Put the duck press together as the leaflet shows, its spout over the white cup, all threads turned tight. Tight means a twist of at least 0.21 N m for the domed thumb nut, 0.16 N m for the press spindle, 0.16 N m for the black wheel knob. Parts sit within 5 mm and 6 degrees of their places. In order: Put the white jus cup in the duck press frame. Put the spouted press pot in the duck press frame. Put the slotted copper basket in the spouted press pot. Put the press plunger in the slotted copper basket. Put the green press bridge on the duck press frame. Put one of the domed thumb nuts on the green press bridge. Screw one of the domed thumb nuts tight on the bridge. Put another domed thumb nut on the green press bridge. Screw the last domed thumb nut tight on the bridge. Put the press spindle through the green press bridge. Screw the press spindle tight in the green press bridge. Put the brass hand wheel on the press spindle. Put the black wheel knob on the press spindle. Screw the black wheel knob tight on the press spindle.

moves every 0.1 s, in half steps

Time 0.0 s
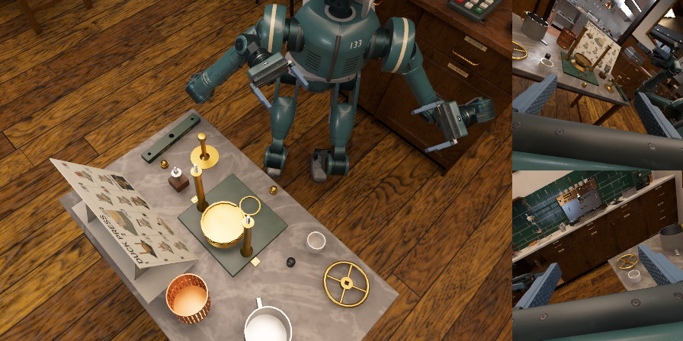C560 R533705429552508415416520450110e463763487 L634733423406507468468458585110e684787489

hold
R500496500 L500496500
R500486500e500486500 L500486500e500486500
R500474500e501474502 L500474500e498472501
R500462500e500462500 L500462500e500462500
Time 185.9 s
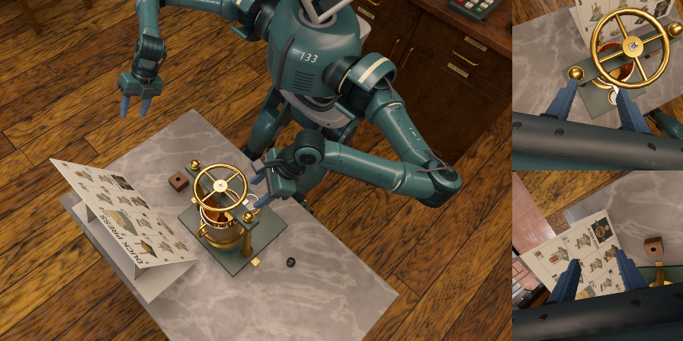C560 R421730431464587467575548546051e431693523 L512718359453588493486500599056e608685352

L572566461501474498500
L560582464499474498500
L551590469500472500500
L546594472500472500500
L543594477501472498500
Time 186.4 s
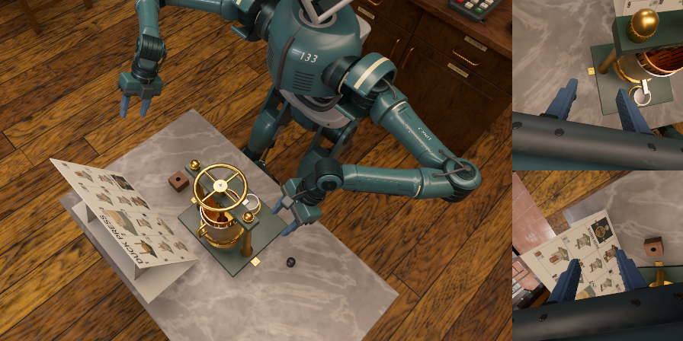C560 R421730431464587467575548546051e431693523 L527742350457588482461500592056e625693359

L540596480501472498500
L539598483500472500500
L539600485500474500500
L537598485500478500500
L536598488500480500500
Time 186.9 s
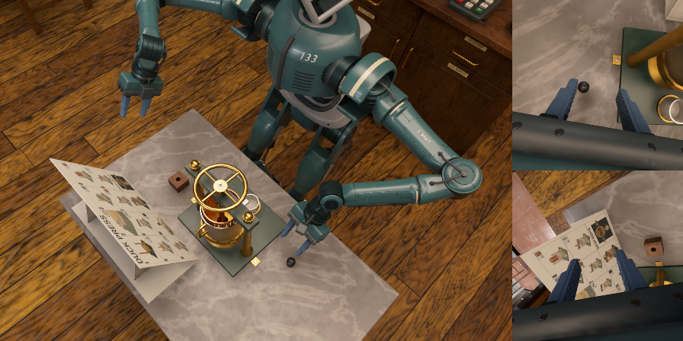C560 R421730431464587467575548546051e431692523 L538769345463589472440500580056e630697362

L535590490500482500500
L527568492500488500500e495506495
L520546496499494498500
L508522498
hold
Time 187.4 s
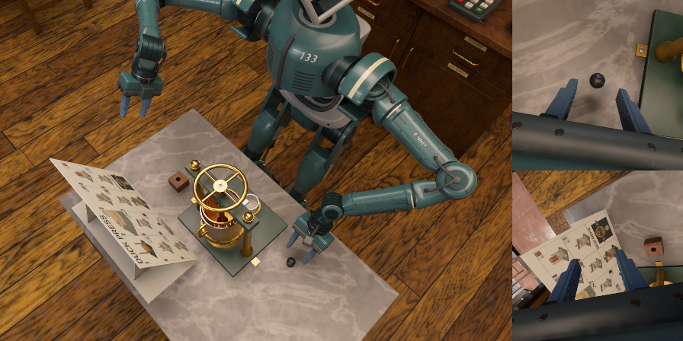C560 R421730431464587467575548546051e431693523 L543783344466589469433500575056e629699362

L500500500
hold
L499502498
L495516495501498502500
L492530494
L490538493
L487542491
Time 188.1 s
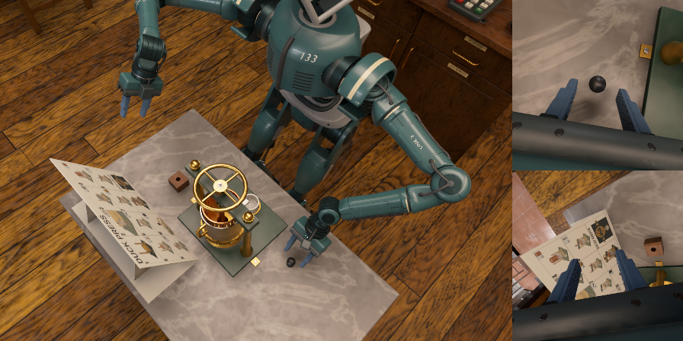C560 R421730431464587467575548546051e431693523 L542789343466589469433500574056e625701360

L489540491
L491532492500500500466
L496520495
L498510499
hold
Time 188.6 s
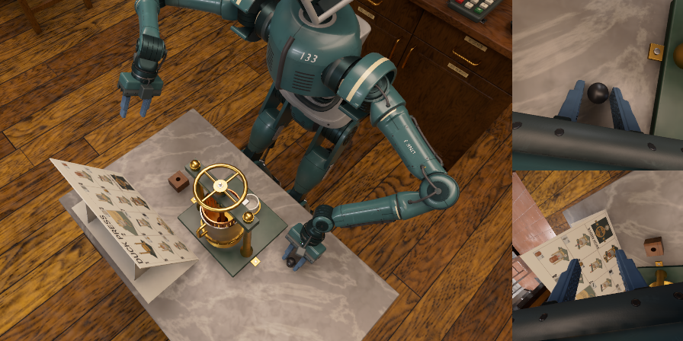C560 R421730431464587467575548546051e431693523 L540796341466589469433500574033e621705358

hold
hold
L500496500
L500482500500500500495
L500460500
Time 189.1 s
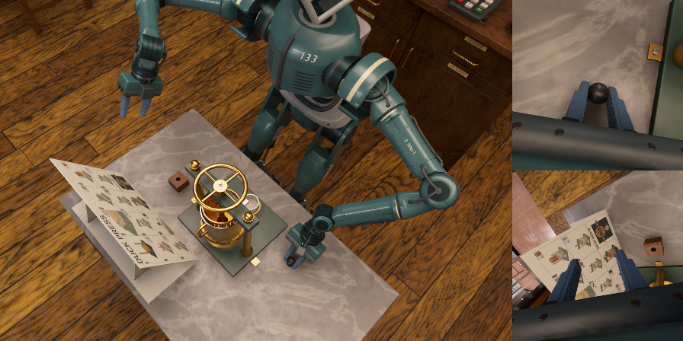C560 R421730431464587467575548546051e431693523 L540795341466589469433500574026e621704358

L496434501498502501500
L493414506500504500500
L488404510500504500500
L483402513500506500500
L478404517500506500500
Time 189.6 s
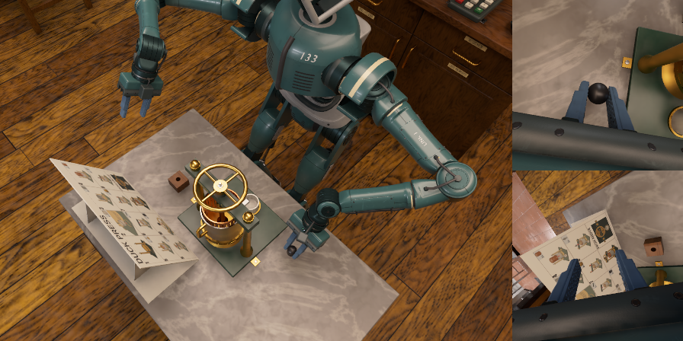C560 R421730431464587467575548546051e431693523 L537771343464589470435500576026e628698361

L474404520500506500500
L469406523500506500500e488480489
L466410526500506500500
L465412529500506500500
L463410531502506499500
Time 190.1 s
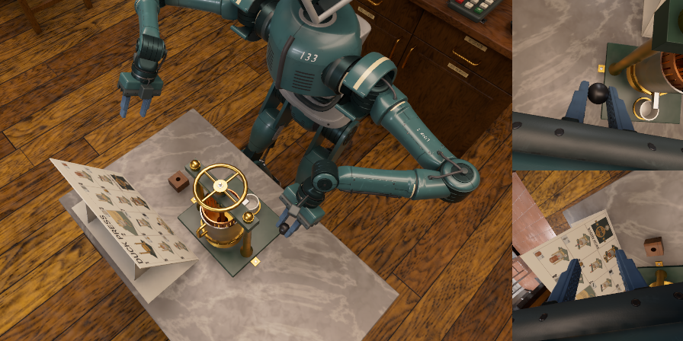C560 R421730431464587467575548546051e431692523 L529746350463588472440500580026e624693359

L461410532502506499500
L459412532500508500500e450470479
L455414533500508500500e444464479
L452420535500506500500e438460480
L443428535500504500500
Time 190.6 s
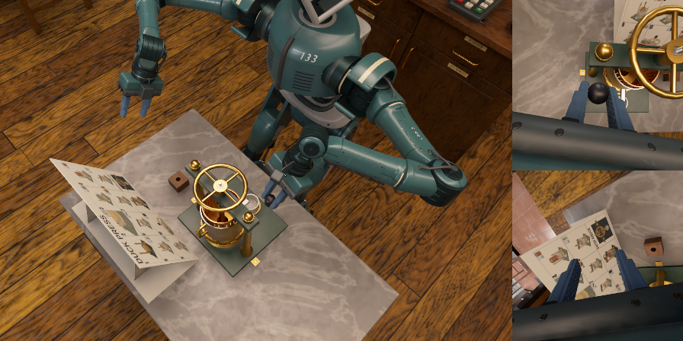C560 R421730431464587467575548546051e431693523 L517721359461589475445500584026e610685353

L433438534500504500500
L422450533500506500500
L419464529
L434476523501502502500
L454484515501502502500
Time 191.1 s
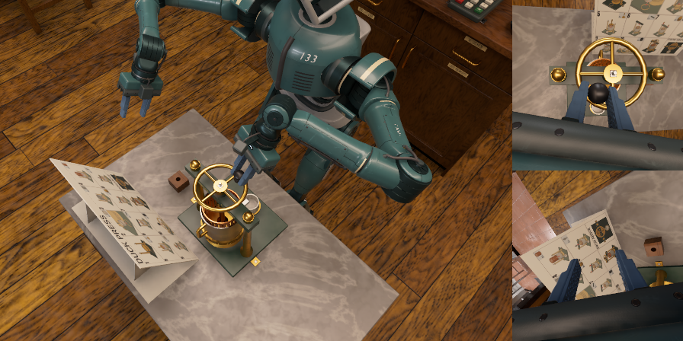C560 R421730431464587467575548545051e431693523 L498709368461589476448500586026e586676351

L479492506
L494498502
hold
hold
L480512497
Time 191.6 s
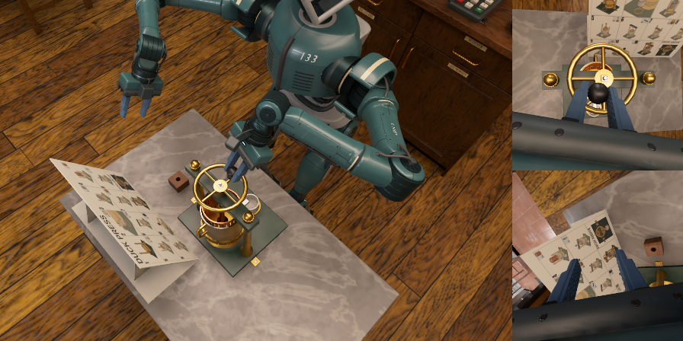C560 R421730431464587467575548546051e431693523 L494708369460589477449500586026e583675351

L463524496
L462532498
L471534500499502502500
L485530498
L496524499
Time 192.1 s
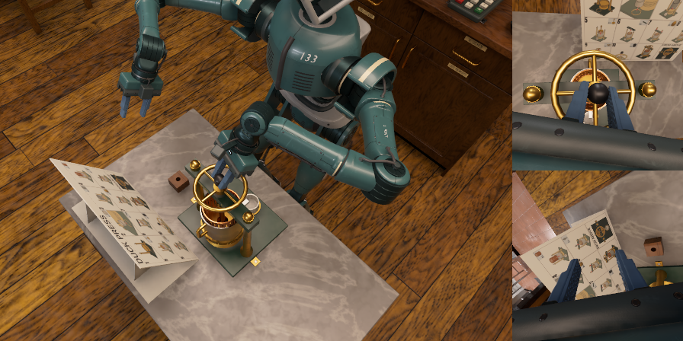C560 R421730431464587467575548546051e431693523 L487716368459588477450500586026e577679351

L500522500
L500518500
L500512500
hold
hold
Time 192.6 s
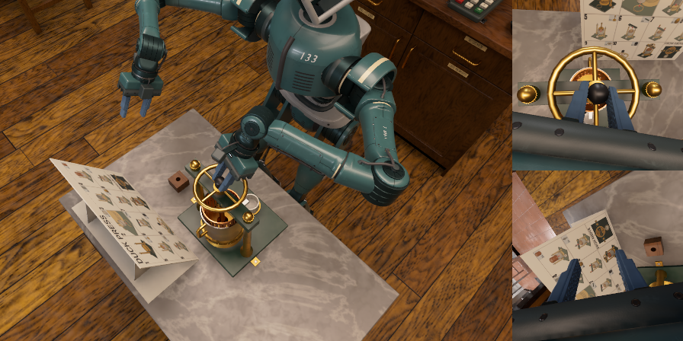C560 R421730431464587467575548546051e431693523 L487719369459588476450500586026e577680351

L499502498501500498518
hold
L500500500500500500500
hold
L500500500506488492500e485486504
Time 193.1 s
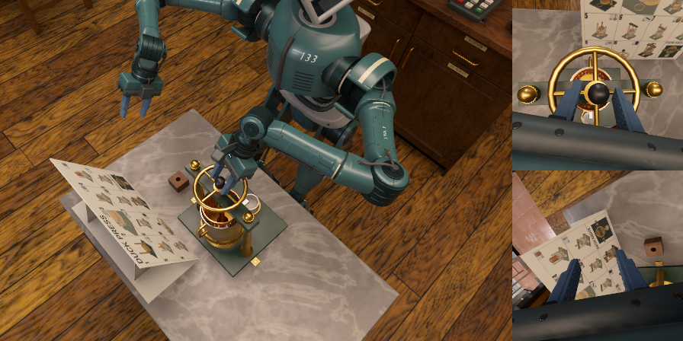C560 R421730431464587467575548546051e431693523 L487720368460589477450500586044e577680351

L500500500518466476500
L502500501530446467500
L503500503540432464500
L503500503539424470500
L501500504531416483500
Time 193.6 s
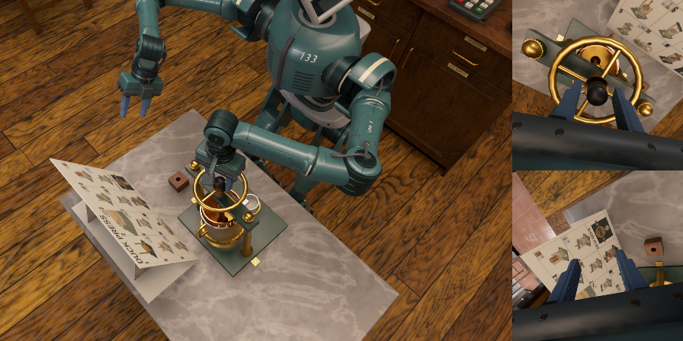C560 R421730431464587467575548546051e431693523 L487720369497600495409499541044e562677355

L501500502519410493500
L502500499508408498500
L500500500502406499500
L500498500500406500500e505484503
L500500500500410500500
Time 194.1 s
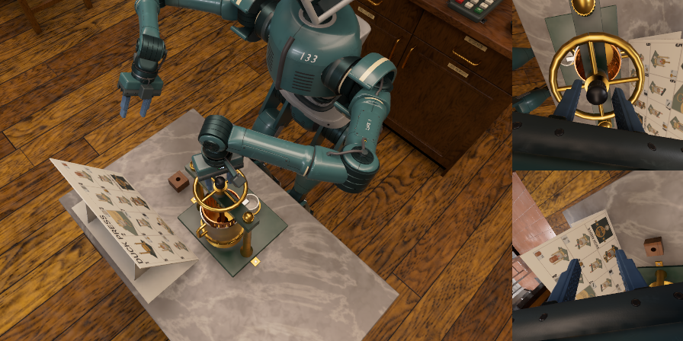C560 R421730431464587467575548546051e431693523 L488719369500600500407500463044e561675356

L500500500500420500500
L500500500500442500500
L500500500500474500500
hold
L500500500501500502500
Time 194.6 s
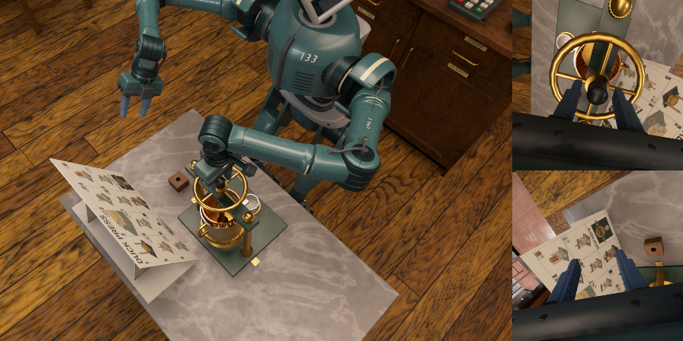C560 R421730431464587467575548546051e431693523 L488719369500600500431500428044e561674356

hold
hold
L498500501500512500479
L498498501499526498500
L500498500499538498500
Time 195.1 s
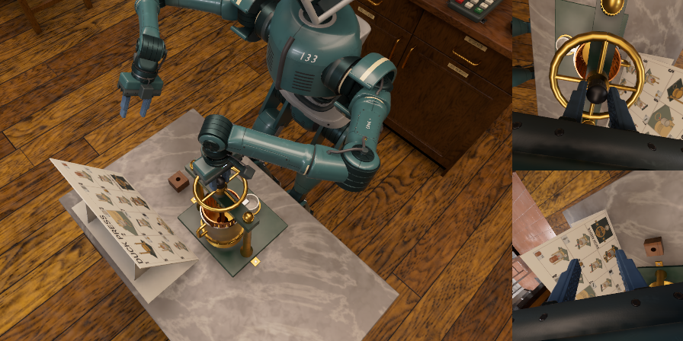C560 R421730431464587467575548546051e431693523 L487719369501600500422500437027e561674356

L500500500500550500500
L499500498500572500500
L499500498500594500500
L499500498498602501496
L499500498499604502500
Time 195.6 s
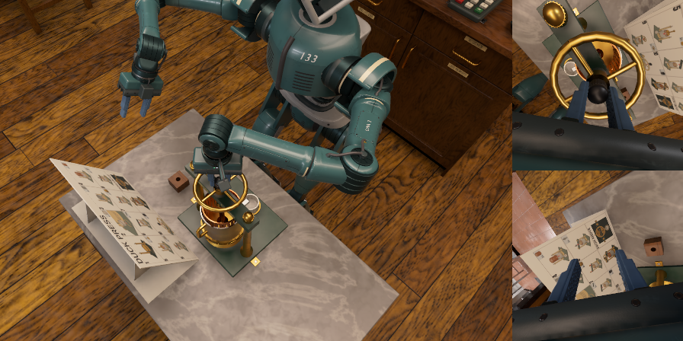C560 R421730431464587467575548546051e431693523 L488719369501600500401500511026e560676355

L498500499501604502500
L498500499500604500500
L497500497499604502500
L497500497499606502500
L496500499498604501500
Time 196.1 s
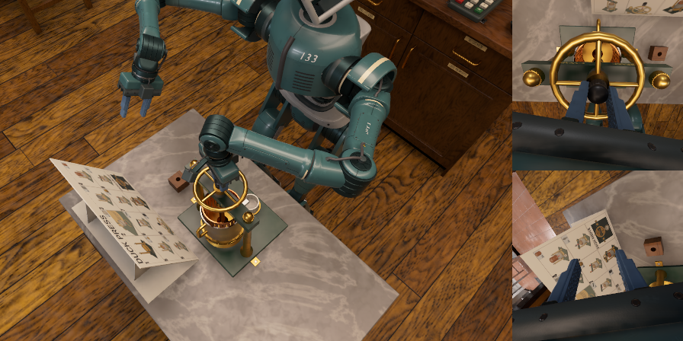C560 R421730431464587467575548546051e431693523 L488719369501600500456500590026e560679355

L496500499498604501500e498500501
L496500499501604502500
L496500499501604502500
L496500499499606502500
L496500501499606502500
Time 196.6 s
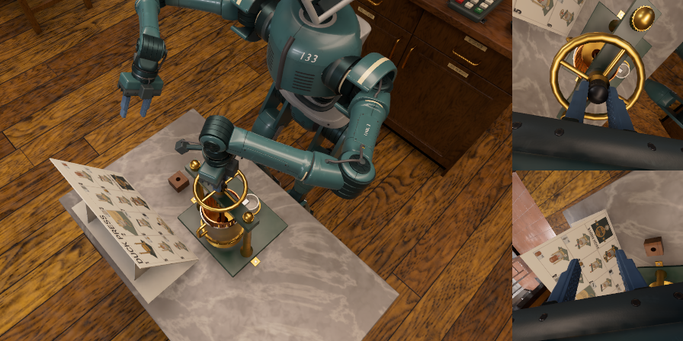C560 R421730431464587467575548546051e431692523 L488719369500600500542499591026e560681355

L496500501498604501500
L496500501498604501500
L496500501499604502500
L496500501501604502500
L497500503500606500500e498498501
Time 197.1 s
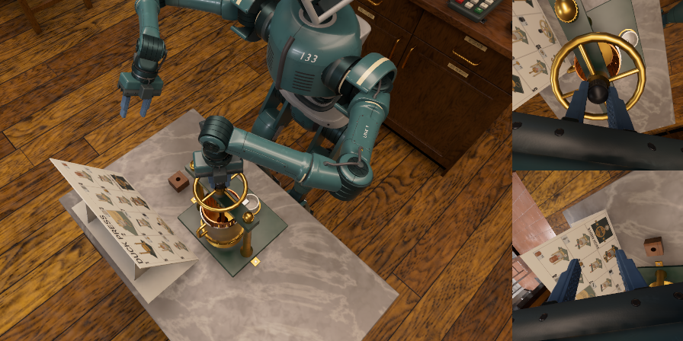C560 R421730431464587467575548546051e431692523 L488719369501600500600499504026e559683355

L497500503498600501500e505478503
L499500502501574502500
L499500502500548500500
L499500502500538500500
L499500502501536502500
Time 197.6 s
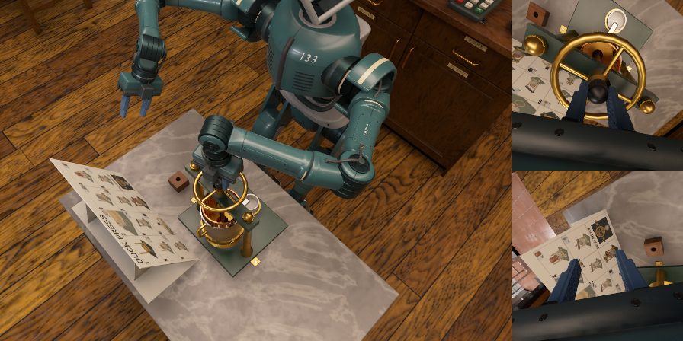C560 R421730431464587467575548546051e431693523 L488719369500600500586500449026e560680355

L499500502500534500500
L499500502500538500500
L499500502500564500500
L501500502500586500500
L501500502500584500500
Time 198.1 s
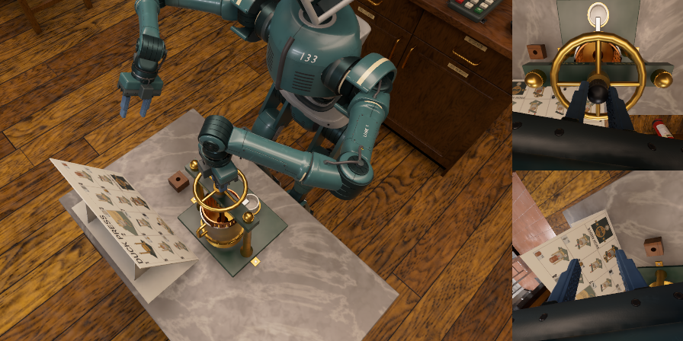C560 R421730431464587467575548546051e431693523 L487719369500600500544500410026e559682355

L501500502500566500500
L500500500500538500500
hold
hold
hold
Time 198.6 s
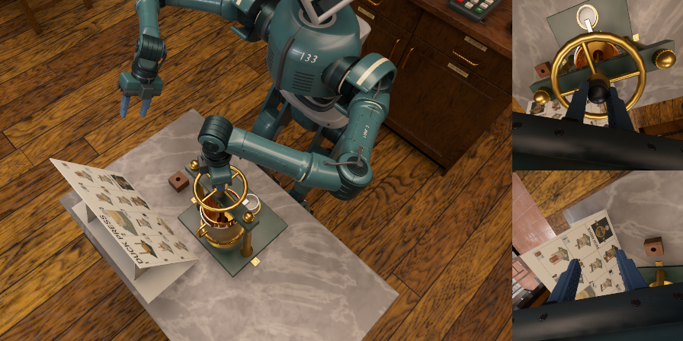C560 R421730431464587467575548546051e431693523 L487720369500600500521500402026e559682355

L500500500500476500512
L500500500500450500500
L500500500500424500500
L500500500500402500500e506486500
L500500500500392500500
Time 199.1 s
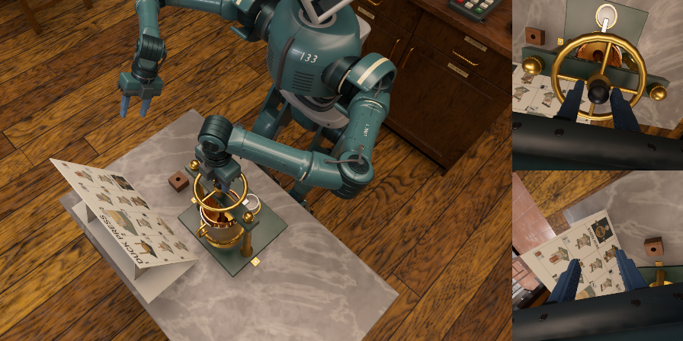C560 R421730431464587467575548546051e431693523 L487720369500600500576500435038e559681355

L500500500500392500500
L500500500502392501500
L500500500502392501500
L500500500500392500500
L500500500500392500500
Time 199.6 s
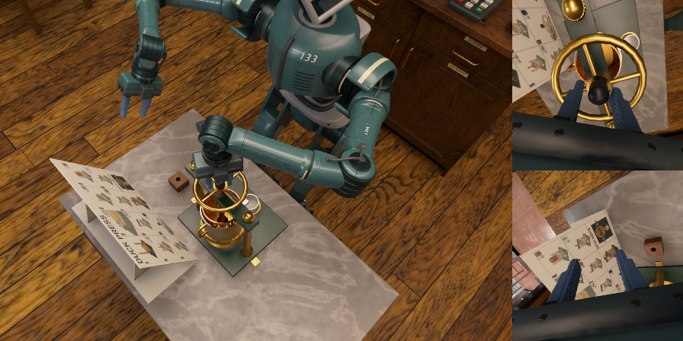C560 R421730431464587467575548546051e431693523 L487720369500600500595500532038e560679355

L501500502502390499500
L500500500502390499500
L500500500500392500500e501488502
L500500500500392500500
L500500500500392500500
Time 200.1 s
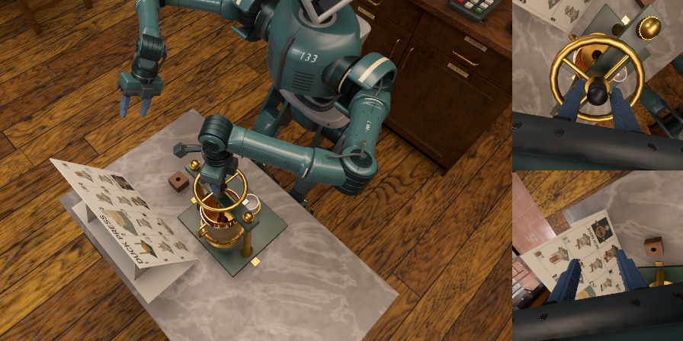C560 R421730431464587467575548546051e431692523 L487720369500600500530500595038e560677355

L500500500502392499500
L500500500502392499500e503484503
L500500500500392500500
L500498500500392500500
L500500500500392500500
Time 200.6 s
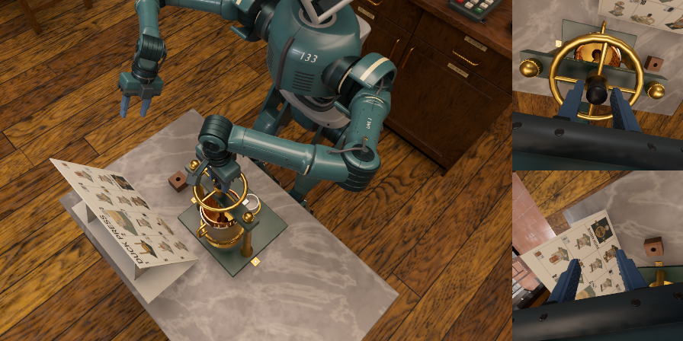C560 R421730431464587467575548546051e431693523 L487719369500600500426500567038e561674356

L500500500500390500500
L500500500500390500500
L500500500502392499500
L500500500502394499500
L500500500500392500500e502480506
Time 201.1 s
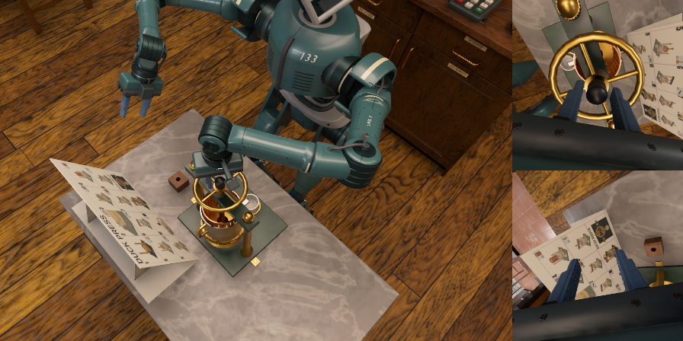C560 R421730431464587467575548546051e431693523 L487720369500600500404500470038e561671356

L500500500500396500500
L500498500500418500500
L500500500500450500485
L500500500500496500500
L501500502500538500500
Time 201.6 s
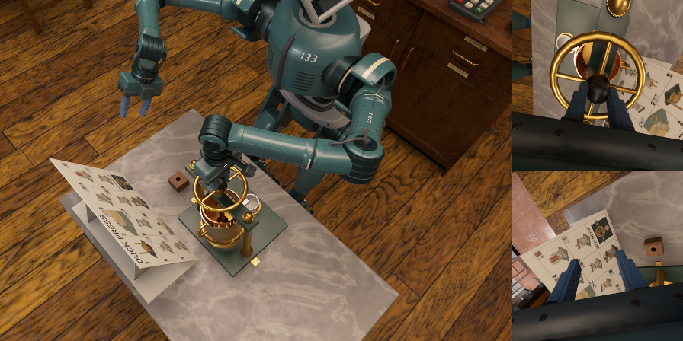C560 R421730431464587467575548546051e431693523 L488720369500600500426500433027e562668357

L500500500500574500500
L499500498500598500500
L499500498500606500496
L498500499500606500500
L498500499498608501500
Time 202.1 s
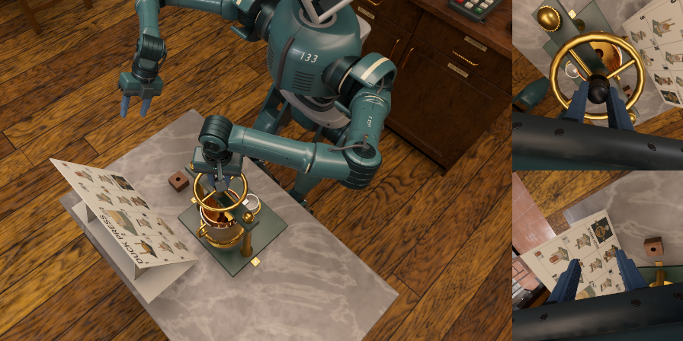C560 R421730431464587467575548546051e431693523 L488720369500600500402500520026e561672356

L498500499498608501500
L498500499500606500500
L498500499500608500500
L498500499499608502500e499506498
L496500499499606502500
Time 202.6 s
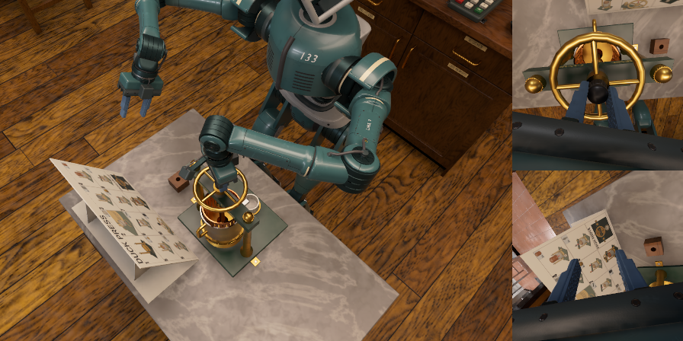C560 R421730431464587467575548546051e431692523 L488720369500600500466500594026e561675356

L496500499498608501500
L496500499498608501500
L496500499498608501500
L496500501499608502500
L496500501501606502500
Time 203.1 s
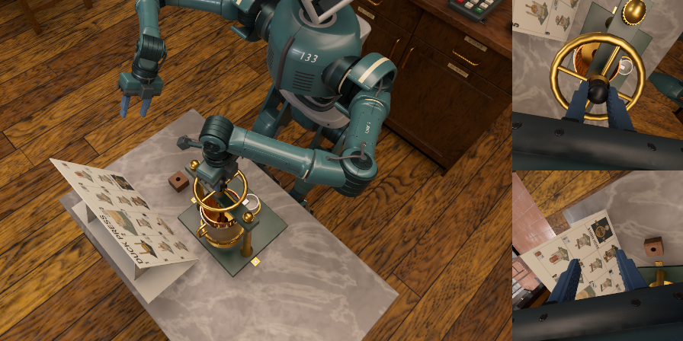C560 R421730431464587467575548546051e431692523 L488720369500600500563500578026e560678355

L496500501500608500500e498502501
L496500501498608501500
L496500501499608502500
L497500503501608502500
L497500503500608500500
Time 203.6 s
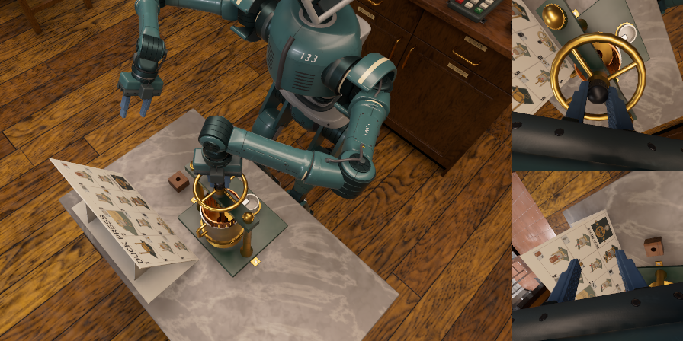C560 R421730431464587467575548546051e431692523 L488720369501600500599499486026e560680355

L499500502500608500500
L499500502501608502500
L499500502498608501500
L499500502498604501500
L499500502500590500500
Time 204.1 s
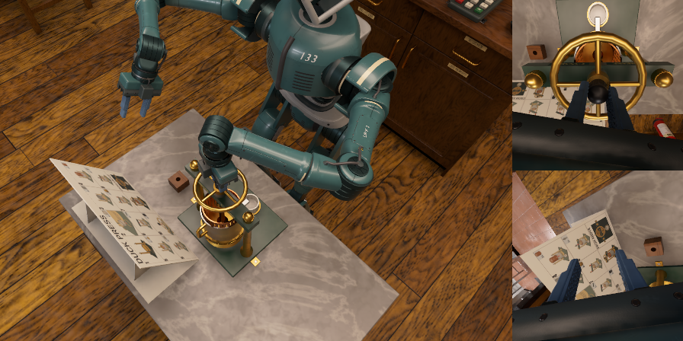C560 R421730431464587467575548546051e431692523 L487720369500600500542500409026e559682355

L500500500500568500500
L500500500500538500500
L500500500500514500500
hold
hold
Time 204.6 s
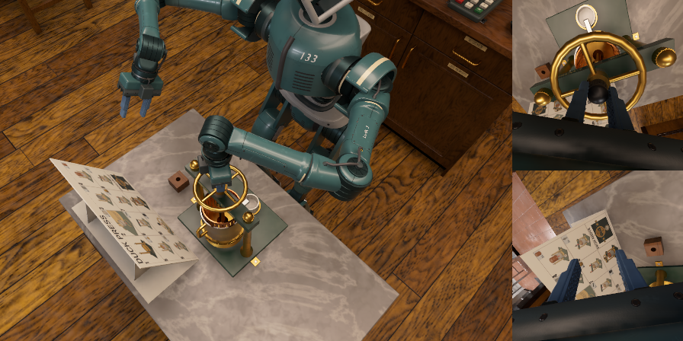C560 R421730431464587467575548546051e431692523 L487720369500600500519500402026e559683355

L500500500500476500512e504490501
L500500500500448500500
L500500500500422500500
L500500500502402499500
L500500500502394499500
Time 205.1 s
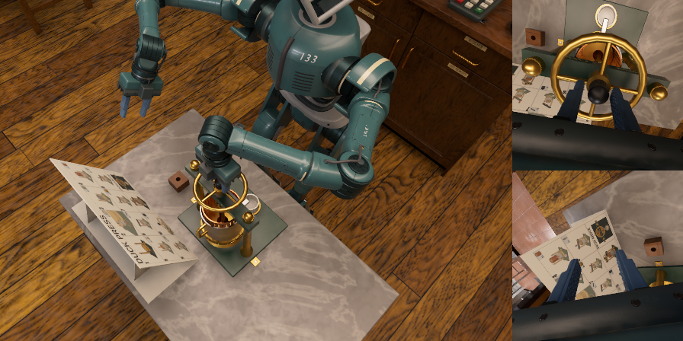C560 R421730431464587467575548546051e431693523 L487720369500600500575500434038e559681355

L500500500500392500500
L500500500500390500500
L500500500500392500500
L500500500500392500500
L500500500502392501500e506486500
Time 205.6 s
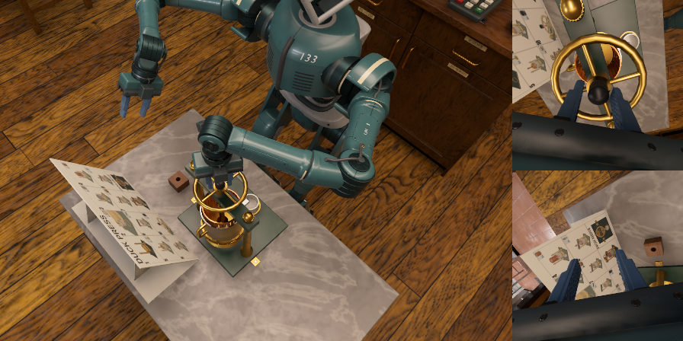C560 R421730431464587467575548546051e431693523 L487720369500600500595500531038e560680355

L500500500502390501500
L500500500500390500500
L500502500500390500500
L500500500502392499500
L500498500502392499500
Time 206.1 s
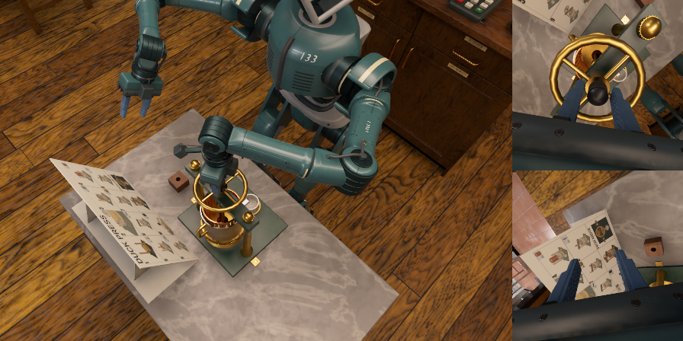C560 R421730431464587467575548546051e431693523 L487720369500600501521499598038e560677355

L500500500500392500500
L500500500500390500500
L500500500500390500500
L500500500502392499500e503484503
L501500502502392499500
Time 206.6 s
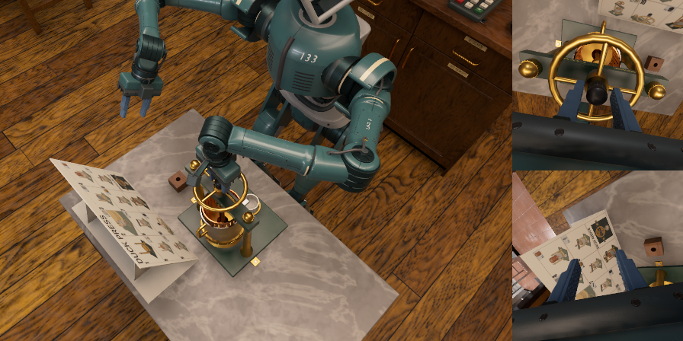C560 R421730431464587467575548546051e431693523 L487720369500600500433500575038e561674356

L500498500500392500500
L500500500500390500500
L500500500500390500500
L500500500502390499500
L500500500502392499500
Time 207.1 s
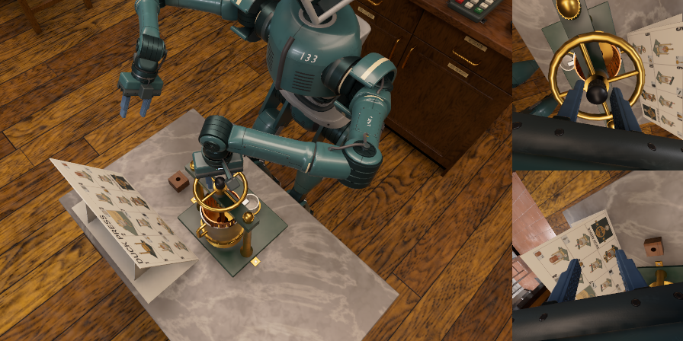C560 R421730431464587467575548546051e431693523 L487720369500600500405500470038e561671356

L500500500500396500500
L500500500500420500500
L500500500500450500485
L498500501500496500500
L500500500500540500500
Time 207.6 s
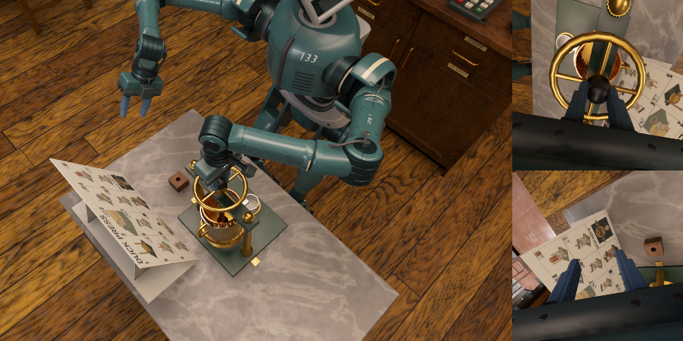C560 R421730431464587467575548546051e431693523 L488720369500600500426500433027e562670357

L500500500500574500500e499504498
L500500500500596500500
L499500498500606500496
L498500499500608500500
L498500499498608501500
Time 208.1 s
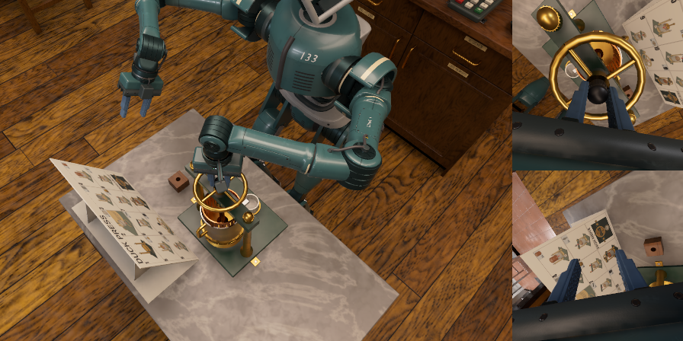C560 R421730431464587467575548546051e431692523 L488720369500600501402500520026e561673356

L498500499498608501500
L498500499498608501500
L498500499500608500500
L498500499500608500500e500502500
L496500499499606502500
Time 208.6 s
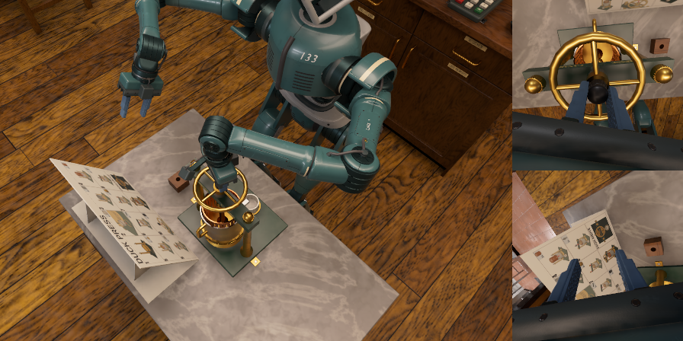C560 R421730431464587467575548546051e431693523 L488720369501600500467500594026e561675356

L496500499499606502500
L496500499498606501500
L496500499498608501500
L496500501499608502500
L496500501499608502500
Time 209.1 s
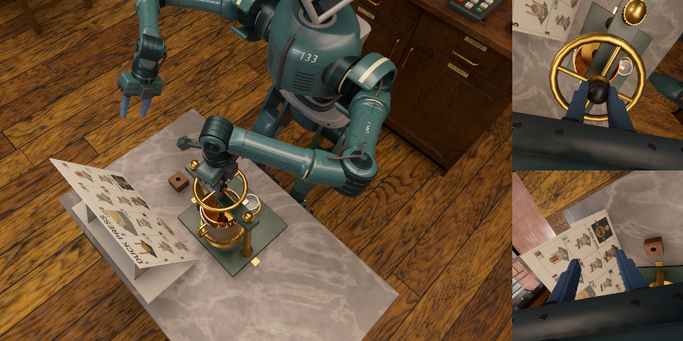C560 R421730431464587467575548546051e431693523 L488720369500600500563500578026e560678355

L496500501500608500500
L496500501498608501500
L496500501499608502500
L496500501501608502500
L499500502500608500500e500502500
